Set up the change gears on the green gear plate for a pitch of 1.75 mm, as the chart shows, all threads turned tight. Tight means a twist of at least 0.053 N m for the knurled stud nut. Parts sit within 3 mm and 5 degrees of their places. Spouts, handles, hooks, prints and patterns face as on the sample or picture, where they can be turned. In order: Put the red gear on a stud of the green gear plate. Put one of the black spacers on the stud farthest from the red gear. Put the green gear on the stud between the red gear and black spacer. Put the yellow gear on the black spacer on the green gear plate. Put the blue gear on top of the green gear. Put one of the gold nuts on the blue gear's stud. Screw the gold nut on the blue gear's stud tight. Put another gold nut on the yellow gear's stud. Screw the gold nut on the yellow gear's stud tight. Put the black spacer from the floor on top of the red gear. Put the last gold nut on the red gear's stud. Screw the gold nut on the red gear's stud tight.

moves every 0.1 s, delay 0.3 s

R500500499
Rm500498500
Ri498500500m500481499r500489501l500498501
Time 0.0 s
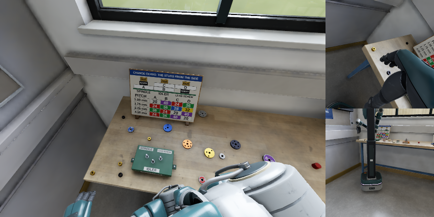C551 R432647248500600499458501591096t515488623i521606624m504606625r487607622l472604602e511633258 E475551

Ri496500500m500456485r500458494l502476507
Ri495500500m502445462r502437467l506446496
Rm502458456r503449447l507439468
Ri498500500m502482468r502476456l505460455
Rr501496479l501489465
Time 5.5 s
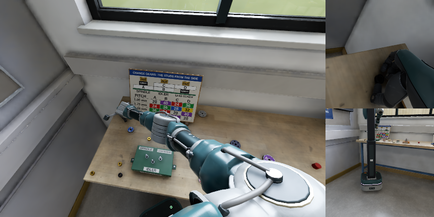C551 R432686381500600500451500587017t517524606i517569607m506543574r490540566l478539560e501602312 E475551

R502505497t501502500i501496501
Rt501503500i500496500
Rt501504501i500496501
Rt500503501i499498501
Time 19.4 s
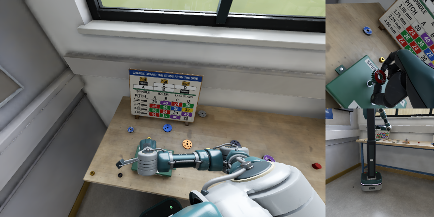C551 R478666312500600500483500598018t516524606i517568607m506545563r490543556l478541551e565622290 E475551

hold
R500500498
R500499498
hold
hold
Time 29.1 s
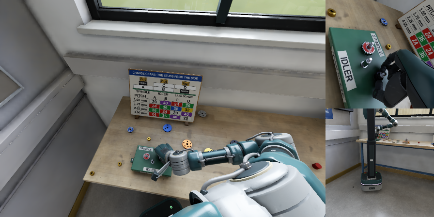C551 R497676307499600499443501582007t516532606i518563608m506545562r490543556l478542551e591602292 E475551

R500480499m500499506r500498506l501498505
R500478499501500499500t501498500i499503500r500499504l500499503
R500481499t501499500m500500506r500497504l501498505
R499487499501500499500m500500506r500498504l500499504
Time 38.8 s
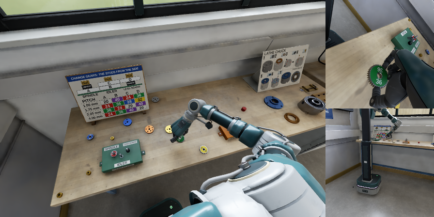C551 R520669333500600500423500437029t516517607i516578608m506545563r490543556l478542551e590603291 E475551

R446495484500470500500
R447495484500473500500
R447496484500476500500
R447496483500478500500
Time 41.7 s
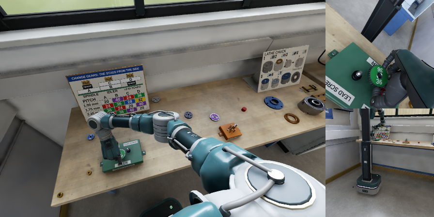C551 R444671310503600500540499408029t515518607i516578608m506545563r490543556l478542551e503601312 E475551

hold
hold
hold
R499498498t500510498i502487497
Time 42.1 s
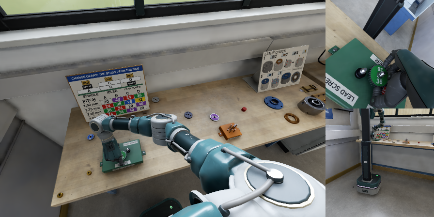C551 R444677310503600500540499408028t516518607i516579608m506545563r490543556l478542551e501602311 E475551

R499496498t500503499i501495499
R499494498t500499500i500500501
R499492499i499501502
R500487499t499499501i499502504
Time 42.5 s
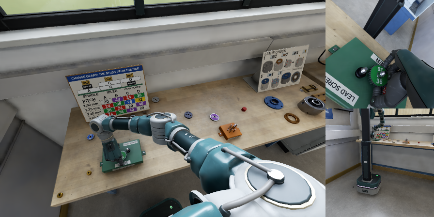C551 R444677310503600500540499408028t516518607i516579608m506545563r490543556l478542551e501602311 E475551

R501480499t498498502i499502505
R504470500t499493508i500505508m500499504r500499502l500499501
R509464501500503500500i500503504m500498507r500498506l501498505e518486518
R526473502500515500500m500498508r500499505l500498504e542489524
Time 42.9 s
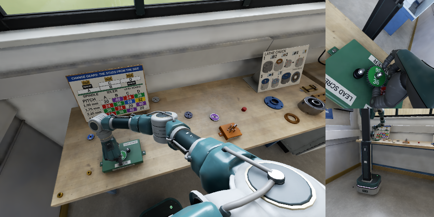C551 R443673310503600500540499408031t516517607i515580610m506545563r490543556l478542551e502601312 E475551

R543488504500527500500m500500506r500499503l501498504
R553500505500533500500m500501504r500500502l500499504
R553505505500533501500r500500502l501500504
R552508505500532501500m500500502r500500502
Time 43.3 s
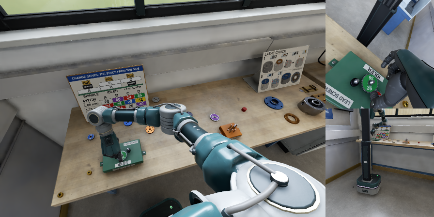C551 R449661311503600500532499405039t515510615i515585617m506543569r490541560l478540555e513597320 E475551

R551509505500531500500r500500502
R551509505500530500500r500500502l500500501
R551509506500530501500r500500502
R551509506500529501500
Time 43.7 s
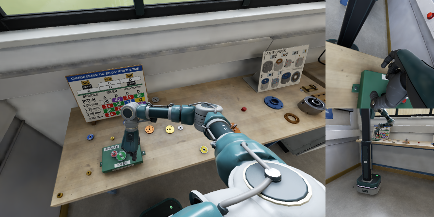C551 R470662313502600500485500401039t515510615i515585616m506544574r490541563l479539559e546600321 E475551

R551509505500529500500r500499501
R550509505500529500500r500499501
R551509505500529501500
R551509505500526501500
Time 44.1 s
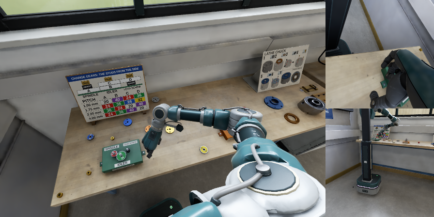C551 R492665316501600499443500417039t515510615i515585616m506543574r490541565l479539560e575597312 E475551

R551509505501523500500
R550508505501521500500
R551508505500520500500
R551509505500519500500
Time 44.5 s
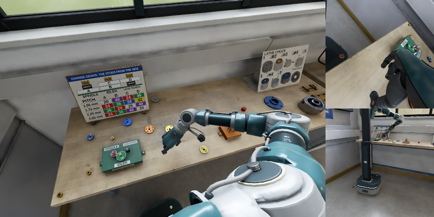C551 R514669319500600498415499448039t515510615i515585616m506543574r490540566l479539560e596586300 E475551

R550509505501518500500
R548508504501518500500
R544507504500517500500
R534505503500513500500
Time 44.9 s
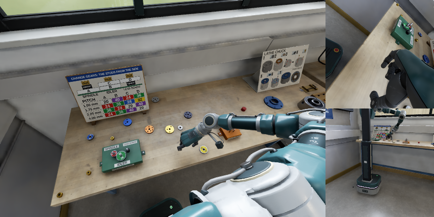C551 R535673322500600499403500475039t515510615i515585616m506543574r490540566l479539560e606573293 E475551

R522503502500508500500
R510502500500504499500
hold
R499499499
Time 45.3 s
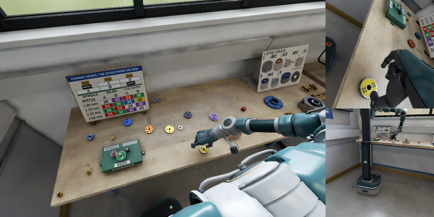C551 R554676324500600500400500499039t515510615i515585616m506543574r490540566l479539560e610564290 E475551

R499499499
Rt500502496i500497496
R499505497t500503500i500496500
R499510495t501509499i501491499m500500498r500500498l500500498
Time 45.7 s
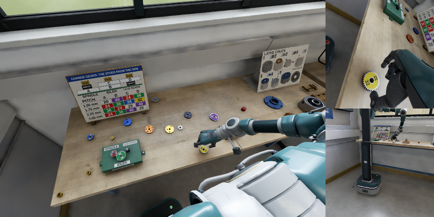C551 R557676324501600500400501502039t515510615i515585616m506543574r490540566l479539560e610563289 E475551

R499512495t500501500i500499500m499500500r499500500l501500500
R499512497t501507498i501494497m500500498r500500499l500500499
R499512498t501511497i502489496m500500497r500500497l500500497
R499510498t500496500i500503498m500500501r500500501l500500501
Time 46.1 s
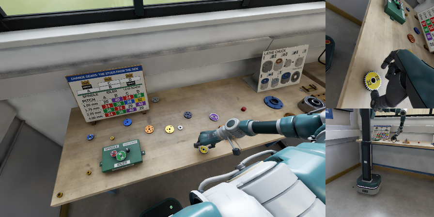C551 R557678324501600500400501502033t515513614i515580615m506544574r490540566l479539559e610564289 E475551

R499506499t500498500i500502500m500500501r500500501l500500501
Rt500500501m500500499r500501499l500500499
R500503499t500503499i500496499m500500497r500500497l501500497
Rm500500497r500500497l501501497
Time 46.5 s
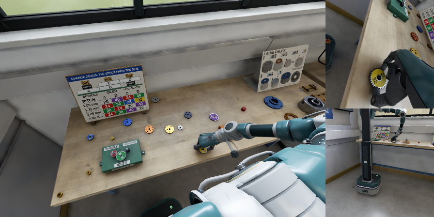C551 R557683323501600500400501502027t515517612i516576612m506543572r490540563l478539557e609569289 E475551

Rt500501499i500499499m500500497r500500497l501501498
R498500499t500499499m500500497r500500497l500500498
R497499499i500501500m500500497r500501498l500501498
R496500500t501498500i500502500m500500499l500500499
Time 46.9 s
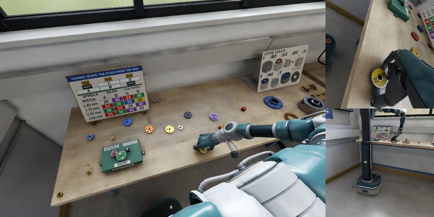C551 R557683323501600500400501502028t515517611i516577611m506543570r490540562l479540556e609569289 E475551

R496501500t500499500m500500501r500501501l500500501
Rt500499501m500500502r500500502l500499502
Rt500498501i500503501m500500503r500500503l500499502
Rm500500503l501499502
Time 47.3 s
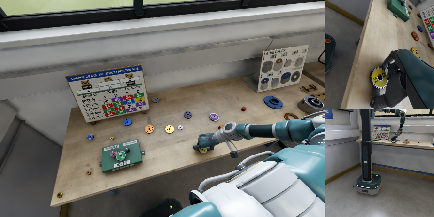C551 R557684323501600500400501502030t515516610i516577611m506544567r490541560l479541554e609569289 E475551

Ri499502501m500500503r500500502l501500502
Rt500501499i500500499r500500502
R499504499t500506499i500495498r500500501
R499506499t501512498i502489497m500500497r500500498l500500498
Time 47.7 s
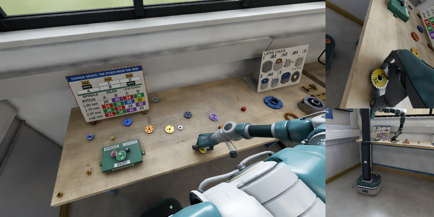C551 R556684323501600500400501502032t515514610i516579611m506543570r490541562l478539556e609570289 E475551

Rt501516496i502485495
R499504498m500500497r500500497
Rt502516494i502487493m500500497r500500497l501501498
Ri502487494m500500497l501501498
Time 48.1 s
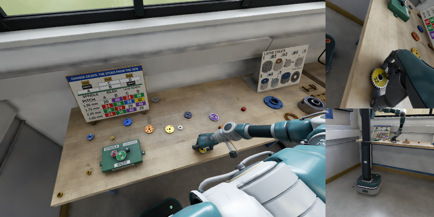C551 R556684323501600500400501502028t515517609i516576609m506544571r490541564l479540557e609570289 E475551

Ri502487495m500500497r500500497l500501498
Rt502514497m500500497l500500498
Rr499501497l500500498
R498500498
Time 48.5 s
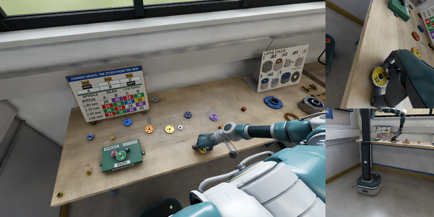C551 R556685323501600500400501502025t515519606i516575607m506544567r490541560l479540554e609571289 E475551

R496494498m500501498l500501499
R492487499
R480481499500501500500m500501499r500502499l500501499
R467480498500503500500
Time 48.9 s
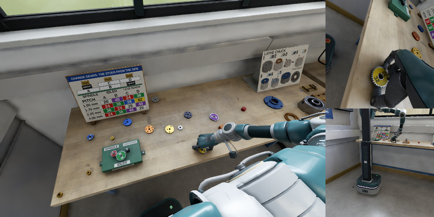C551 R556685323501600500400501502025t515519606i516575607m506544564r490541557l479540552e609571289 E475551

R460483498500507499500
R458487498500511499500e495501509
R459491498500511500500
R462492499501509500500
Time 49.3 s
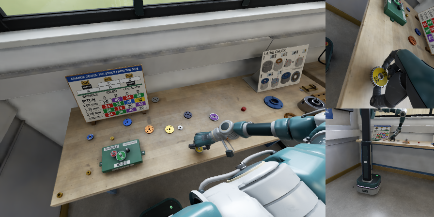C551 R548678323501600500400501504026t516519607i516575607m506545563r490543556l478542551e609567290 E475551

R463493497500508500500
R460492497500508501500
R458493497500508500500
R454492497501509500500
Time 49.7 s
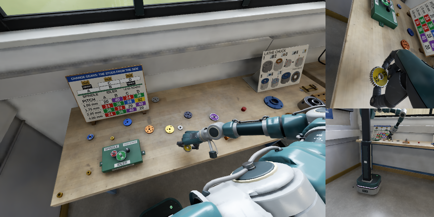C551 R532674322501600500402501518026t516519607i516575607m506545563r490543556l478542551e607569293 E475551

R451491498501510500500
R449490498501511500500
R448490498500511500500
R447490497500510500500
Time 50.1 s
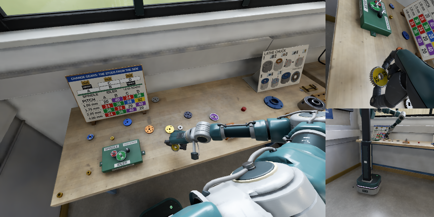C551 R514671321500600499404501529026t516519607i516575607m506545563r490543556l478542551e603579295 E475551

R447490497501510500500
R447490497501510500500
R447490497500510500500
R449491497500510500500
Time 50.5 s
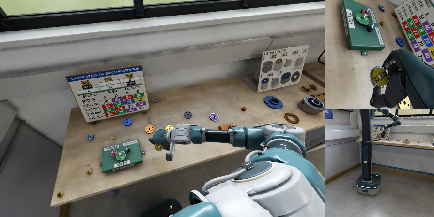C551 R493668321501600499410501543026t516519607i516575607m506545563r490543556l478542551e592598296 E475551

R451492497501512501500
R456493497501511501500
R463497497501508500500
R471502498
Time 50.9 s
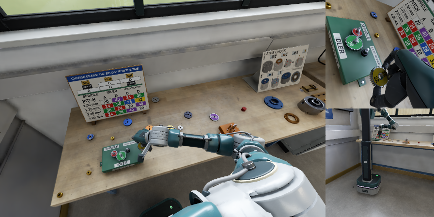C551 R471664320501600499417501556026t516519607i516575607m506545563r490543556l478542551e572614296 E475551

R480508498500501500500
R489509498
R495505498
hold
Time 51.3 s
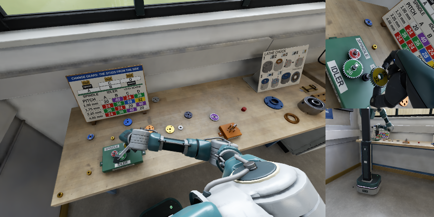C551 R455663320500600500425500566026t516519607i516575607m506545563r490543556l478542551e555623295 E475551

hold
R502502497500499500500
R504505496500497501500
R504507496
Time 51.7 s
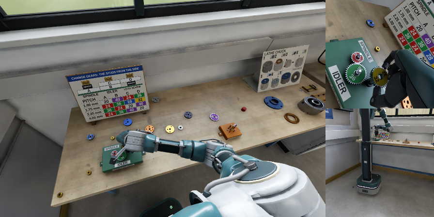C551 R452666320500600499425500566026t516519607i516575607m506545563r490543556l478542551e552624295 E475551

R502509497500499500500
R500511498
R498512498
R499512498
